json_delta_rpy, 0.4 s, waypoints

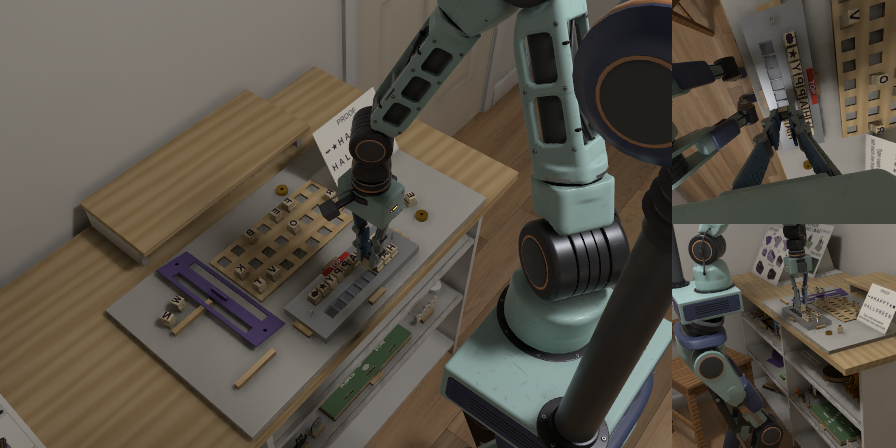R 364 -4 97, 0 0 -100, 100 0 0, 15. Base. Camera -126 626 1095, 44 -49 -76, -76 -65 -2

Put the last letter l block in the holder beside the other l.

{"arm": {"position": {"x": -0.8, "y": 0.6, "z": -14.4}, "rotation": {"roll": 0.0, "pitch": -0.1, "yaw": -0.2}, "grip": 0.06}, "base": {"forward": -0.1, "left": -0.1, "turn_left": 0.0}}
